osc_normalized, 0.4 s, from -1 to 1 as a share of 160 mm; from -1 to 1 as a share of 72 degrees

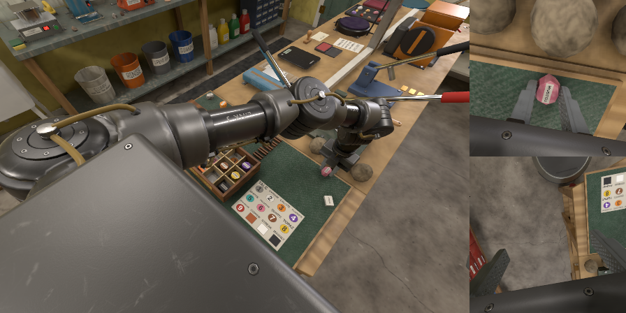R 326 -209 415, 0 0 -100, 0 100 0, 110. L 625 51 39, 0 0 -100, -9 -100 0, 30. Base. Head 42 55. Camera 104 48 687, 42 38 -82, 67 -74 0

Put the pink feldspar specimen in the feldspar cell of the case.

[0.000, 0.000, 0.000, 0.000, 0.000, 0.000, -1.00, -0.029, 0.046, 0.288, 0.001, 0.001, -0.028, 0.53, 0.000, 0.000, 0.000, 0.000, 0.000]
